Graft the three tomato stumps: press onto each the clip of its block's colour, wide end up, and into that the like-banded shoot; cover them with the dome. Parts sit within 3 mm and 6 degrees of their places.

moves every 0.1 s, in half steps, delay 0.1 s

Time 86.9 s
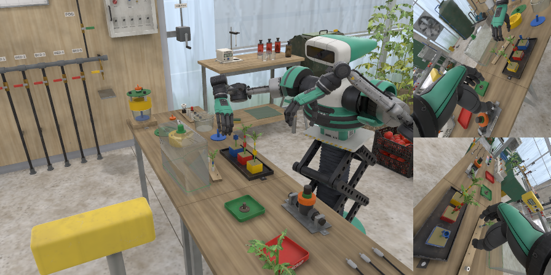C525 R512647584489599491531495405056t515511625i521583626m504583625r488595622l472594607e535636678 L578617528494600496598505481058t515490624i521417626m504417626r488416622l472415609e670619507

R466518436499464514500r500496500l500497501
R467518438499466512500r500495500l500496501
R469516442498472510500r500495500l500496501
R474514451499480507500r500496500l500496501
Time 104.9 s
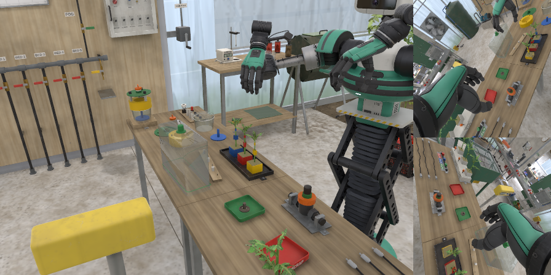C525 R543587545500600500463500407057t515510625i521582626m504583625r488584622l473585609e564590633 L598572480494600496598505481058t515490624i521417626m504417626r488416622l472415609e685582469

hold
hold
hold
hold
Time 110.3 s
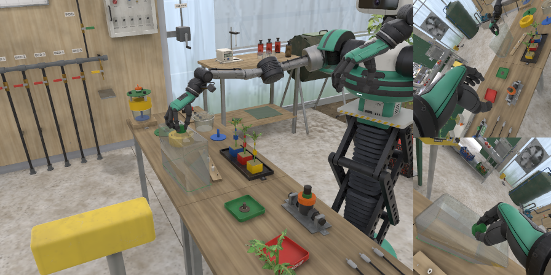C525 R468627554493600496413492452015t514529625i522560628m504561628r488581622l473583609e564589612 L599572479494600496598505481058t515490624i521417626m504417626r488416622l472415609e685582469

R498494501
R500484500
R502472499
R503458501
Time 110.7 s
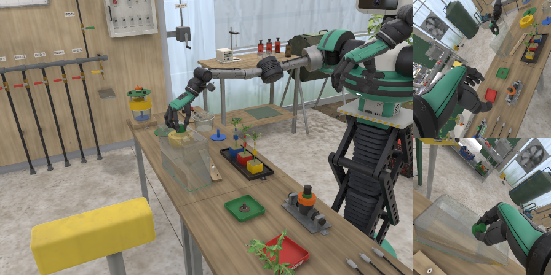C525 R468625554494600496413492452015t513530625i522560628m504561628r488581622l473583609e564588611 L598572479494600496598505481058t515490625i521417626m504417626r488416622l472415609e685582469

R501448502
R503436501
R505430502
R512424505
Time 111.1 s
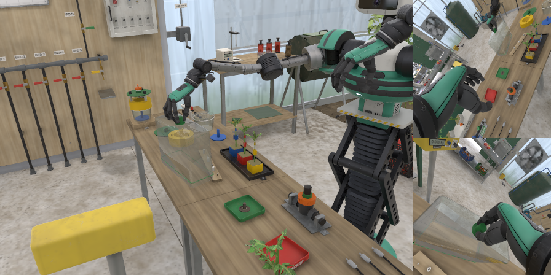C525 R469614554493600496413492452015t513530625i522560628m504562628r488581622l473583609e563583611 L599572479494600496598505481058t515490624i521417626m504417626r488416622l472415609e685582469

R520420508
R532422513e494486535
R542424516
R555432523
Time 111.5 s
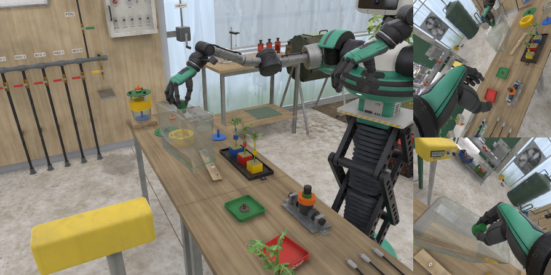C525 R473598556493600496413492452015t513530625i522560628m504562628r488581622l473583609e562580618 L598572479494600496598505481058t515490624i521417626m504417626r488416622l472415609e685581469

R567440528499502498500
R579448533500504500500
R587454535500504500500
R593460539501504497500
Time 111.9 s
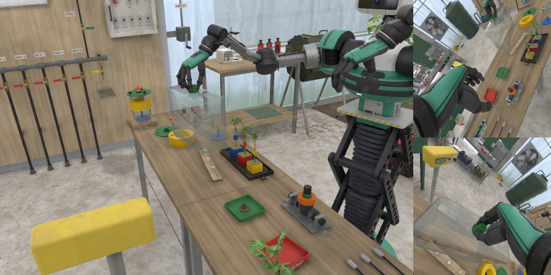C525 R488586562492600496412491454015t513530625i522560628m504562628r488581622l473583609e562583631 L599572479494600496598505481058t515490624i521417626m504417626r488416622l472415609e685582469

R599464541501504497500
R600466540501504497500e511500564
R598466539
R593468539501504497500
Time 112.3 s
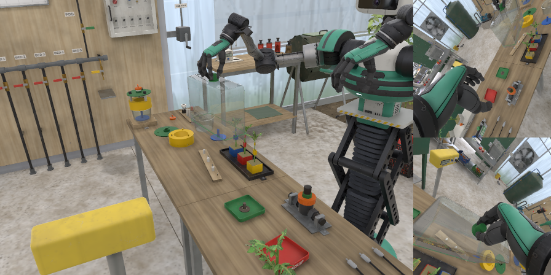C525 R509578570492600496411491456015t513530625i522560628m504562628r488581622l473583609e565584645 L599572479494600496598505481058t515490624i521417626m504417626r488416622l472415609e685582469

R587472535499504498500
R578480531499504498500
R567486528
R552494522
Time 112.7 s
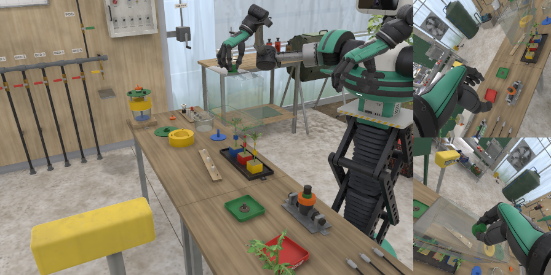C525 R526574577492600496409491459015t513530625i522560628m504562628r488581622l473583609e568583653 L599572479494600496598505481058t515490624i521417626m504417626r488416622l472415609e685582469

R541498517501500497500
R528502510
R517504507
R509504504
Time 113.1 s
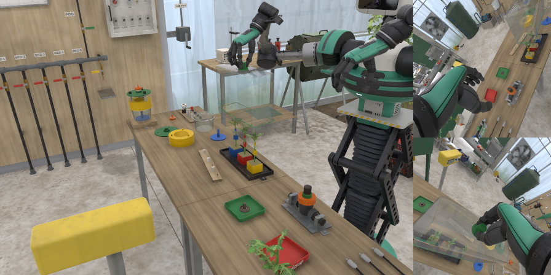C525 R534574580493600496409492459015t513530625i522560628m504562629r488581622l473583609e569583657 L599572479494600496598505481058t515490624i521417626m504417626r488416622l472415609e685582469

R505504502
hold
R500500500
hold
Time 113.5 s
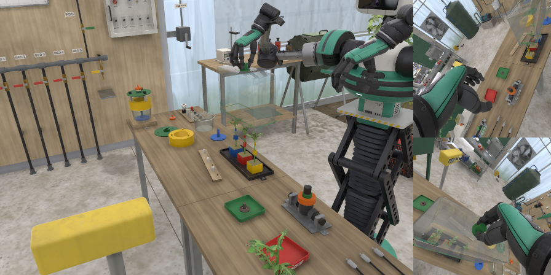C525 R535575581493600496409492459015t513530625i522560628m504562629r488581622l473583609e570583658 L599572479494600496598505481058t515490624i521417626m504417626r488416622l472415609e685582469

hold
hold
R500502500500504500500
R500506500499508503500
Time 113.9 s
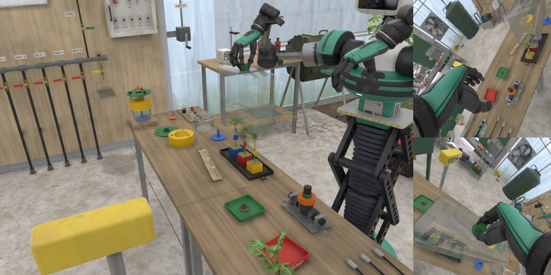C525 R534575581493600496409492460015t513530625i522560628m504562629r488581622l473583609e570583658 L599572479494600496598505481058t515490624i521417626m504417626r488416622l472415609e685582469

R500512500497512504500
R500518500497514504500
R502532499499512503500
R502548499499506503500
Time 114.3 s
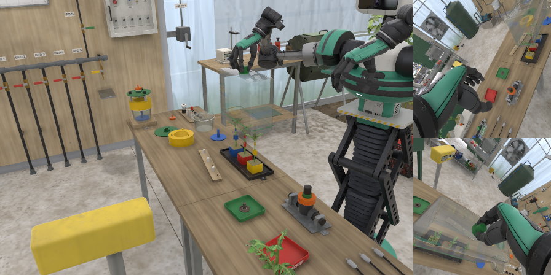C525 R534580581490599496406490468015t513530625i522560628m504562629r488581622l473583609e571584660 L599572479494600496598505481058t515490624i521417626m504417626r488416622l472415609e685582469

R501568502
R501580502e531488549
R501586502
R500586500
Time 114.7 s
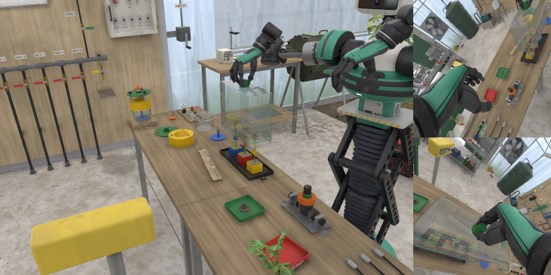C525 R534596581490599496406489469015t513530625i522560628m504562629r488581622l473583609e577582669 L599572479494600496598505481058t515490625i521417626m504417626r488416622l472415609e685581469

R502586499
R502582499
R500572500
R501558502
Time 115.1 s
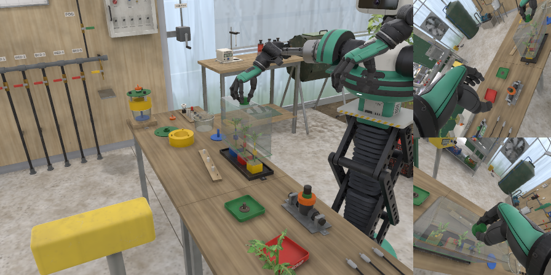C525 R534614580490599496406489469015t513530625i522560628m504562629r488581622l473583609e580580674 L599572479494600496598505481058t515490624i521417626m504417626r488416622l472415609e685582469

R501538502
R500522500
R500510500
hold
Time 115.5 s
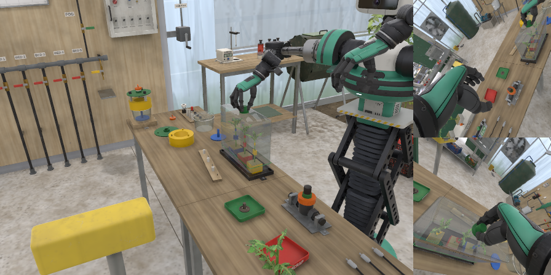C525 R534620581490599495406489469015t513530625i522560628m504562629r488581622l473583609e581580675 L599572479494600496598505481058t515490625i521417626m504417626r488416622l472415609e685581469

hold
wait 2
R502500499500502500500
R504506498
R504508498
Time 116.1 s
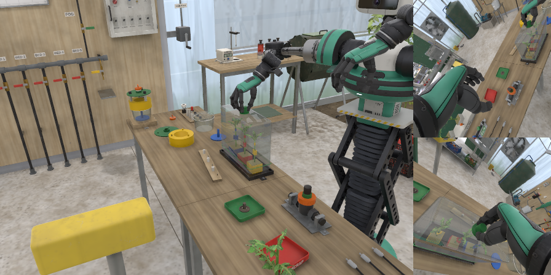C525 R535621580490599496405489470015t513530625i522560628m504562629r488581622l473583609e581581674 L599572479494600496598505481058t515490624i521417626m504417626r488416622l472415609e685581469

R502510499
R500510500
R500510500
R501510502
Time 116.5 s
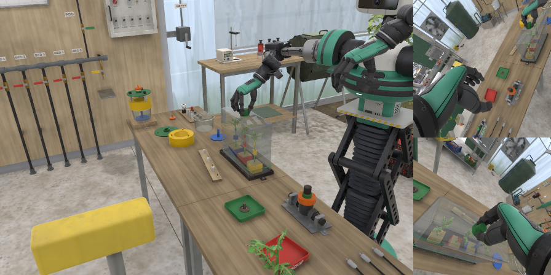C525 R535623580490599496405489470015t513530625i522560628m504562629r488581622l473583609e581581674 L599572479494600496598505481058t515490625i521417626m504417626r488416622l472415609e685581469

R503510501
R503510501
R503508501
hold
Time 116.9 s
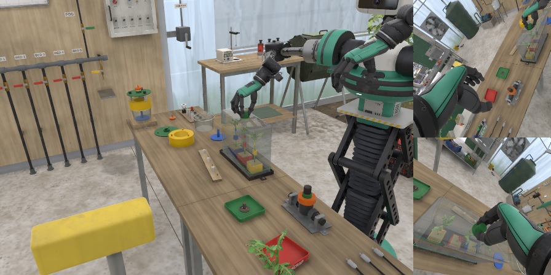C525 R535625580490599496405489470015t513530625i522560628m504562628r488581622l473583609e581581675 L599572479494600496598505481058t515490624i521417626m504417626r488416622l472415609e685581469

hold
hold
Rt504482500i500510501m500510500
Rt508478499i498507501m501508499
Rt511477498i497508500m501508499
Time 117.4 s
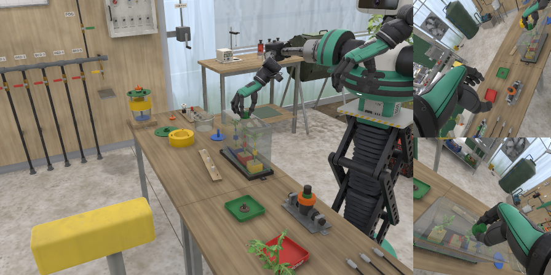C525 R535626581490599496405489470034t517518625i521566629m504568628r488581622l473583609e581581675 L599572479494600496598505481058t515490624i521417626m504417626r488416622l472415609e685582469

R500502500t501490499i499507500m500508498
Rt495502500i501507500m499508498
R500500500t494507501i501507500m499509499
Ri501507499
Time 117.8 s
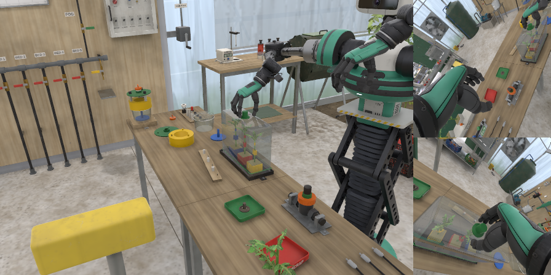C525 R535626581490599496405489470049t516512624i521574629m504578626r488581622l473583609e581581675 L599572479494600496598505481058t515490624i521417626m504417626r488416622l472415609e685581469

Rt499504500i500507499
Rt499502500i500507499
Ri500505498m500500499
hold
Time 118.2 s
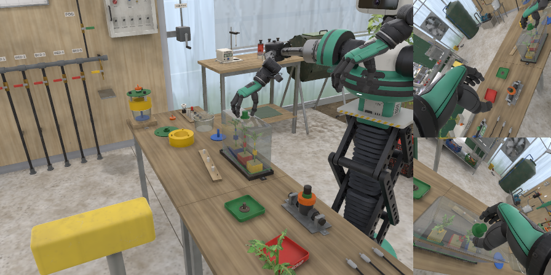C525 R535626581490599496405489470050t515516624i521582627m504580626r488581622l473583609e581581675 L599572479494600496598505481058t515490624i521417626m504417626r488416622l472415609e685581469

Ri500499499
R500498500t500498500i500497499
R500490500
R500480500t500498500
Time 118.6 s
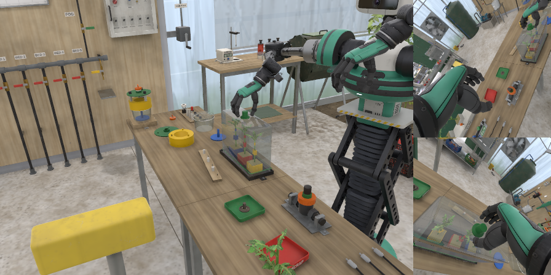C525 R535625581490599496405489470050t515514624i521580625m504580625r488581622l473583609e581581675 L599572479494600496598505481058t515490625i521417626m504417626r488416622l472415609e685581469

R504464503
R508448507
R520442517
R532444526
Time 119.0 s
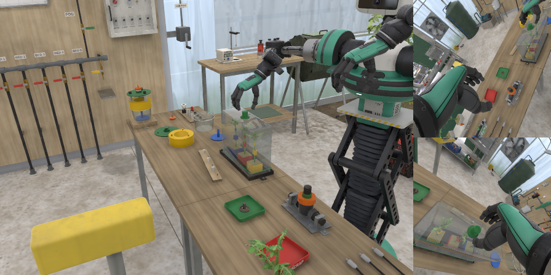C525 R537616582490599495405489470051t515514624i521580625m504580625r488581622l473583609e582576676 L599572479494600496598505481058t515490624i521417626m504417626r488416622l472415609e685581469

R537458530
R536470529
R525482521
R516490512
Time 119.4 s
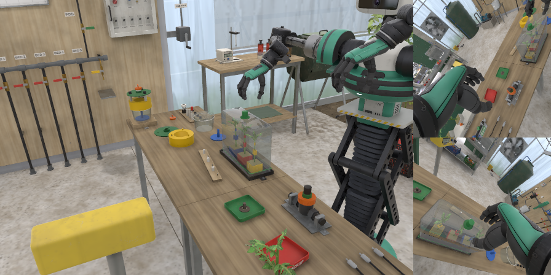C525 R544609588490599496405489470051t515514624i521580625m504580625r488581622l473583609e590563682 L599572479494600496598505481058t515490624i521417626m504417626r488416622l472415609e685581469

R507496505
hold
hold
hold
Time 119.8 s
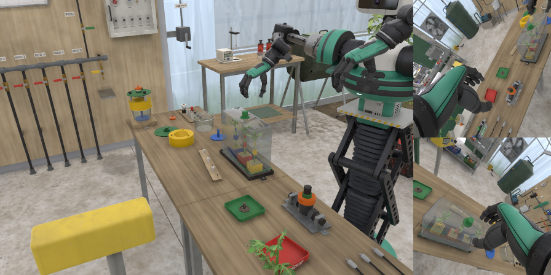C525 R545608588490599496405489470051t515514624i521580625m504580625r488581622l473583609e591561683 L599572479494600496598505481058t515490624i521417626m504417626r488416622l472415609e685582469

hold
hold
hold
hold
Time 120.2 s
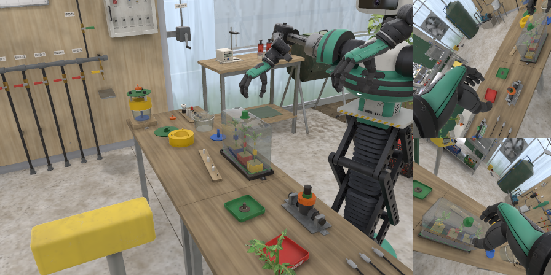C525 R545608588490599496405489470051t515514624i521580625m504580625r488581622l473583609e591562682 L599572479494600496598505481058t515490624i521417626m504417626r488416622l472415609e685581469

hold
hold
hold
hold
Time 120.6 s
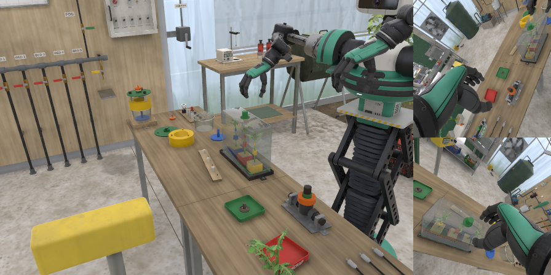C525 R545608588490599496405489470051t515514624i521580625m504580625r488581622l473583609e591562682 L599572479494600496598505481058t515490625i521417626m504417626r488416622l472415609e685581469

done
